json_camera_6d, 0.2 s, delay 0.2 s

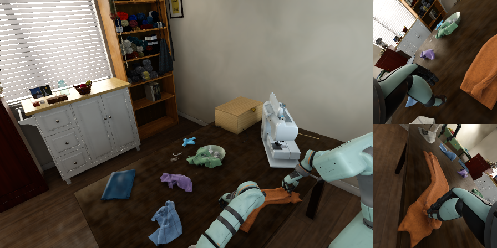R 507 331 1009, 14 87 46, -99 11 10, 0, tips 11 36 105, 18 38 104, 2 41 106. L 178 358 847, 7 88 47, 61 33 -72, 35, tips 13 -16 104, 18 -63 106, 3 -63 105. Base. Camera 845, -8 -88 -47
{"right": {"position": [0.507, 0.331, 1.009], "rotation": [-0.037, 0.472, -0.881, -0.989, 0.109, 0.100], "gripper": 0.000, "thumb": [0.011, 0.036, 0.105], "index": [0.018, 0.038, 0.104], "middle": [0.002, 0.041, 0.106]}, "left": {"position": [0.178, 0.358, 0.847], "rotation": [0.789, -0.337, 0.513, 0.610, 0.332, -0.720], "gripper": 0.035, "thumb": [0.013, -0.016, 0.104], "index": [0.018, -0.063, 0.106], "middle": [0.003, -0.063, 0.105]}, "base": [0.000, 0.000, 0.000]}

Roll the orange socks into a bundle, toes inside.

{"right": {"position": [0.489, 0.317, 1.001], "rotation": [-0.037, 0.476, -0.878, -0.978, 0.162, 0.129], "gripper": 0.000, "thumb": [0.015, 0.052, 0.098], "index": [0.016, 0.031, 0.101], "middle": [0.004, 0.034, 0.103]}, "left": {"position": [0.178, 0.358, 0.847], "rotation": [0.789, -0.338, 0.513, 0.610, 0.331, -0.720], "gripper": 0.035, "thumb": [0.013, -0.016, 0.104], "index": [0.018, -0.064, 0.105], "middle": [0.003, -0.064, 0.105]}, "base": [0.000, 0.000, 0.000]}
